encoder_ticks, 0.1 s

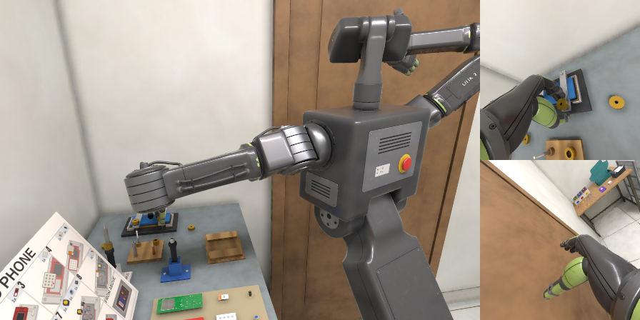R joints 34 144 30 141 -81 115 15, 215 -382 586, 82 -55 -14, -57 -80 -20, 96, tips 15 -12 123, 21 106 124, 4 106 125, -13 107 122, -28 104 102. L joints 54 76 -71 94 65 -39 23, 497 435 61, 0 2 -100, -100 7 0, 32, tips 16 -23 124, 24 -70 126, 6 -70 125, -10 -41 63, -21 -38 58. Torso joints 432. Base. Camera -447 625 578, 83 -46 -32, -49 -87 -2
2433,3688,2393,3648,1125,3357,2218,96,15,-12,123,21,106,124,4,106,125,-13,107,122,-28,104,102,2661,2913,1237,3122,2791,1600,2306,32,16,-23,124,24,-70,126,6,-70,125,-10,-41,63,-21,-38,58,432,0,0,2048

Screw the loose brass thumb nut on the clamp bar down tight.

2433,3687,2392,3650,1126,3357,2219,96,15,-12,123,21,106,124,4,106,125,-13,107,122,-28,104,102,2557,2879,1366,3172,2583,1457,2619,32,16,-23,125,24,-70,126,6,-70,125,-10,-41,65,-21,-38,58,433,0,0,2048
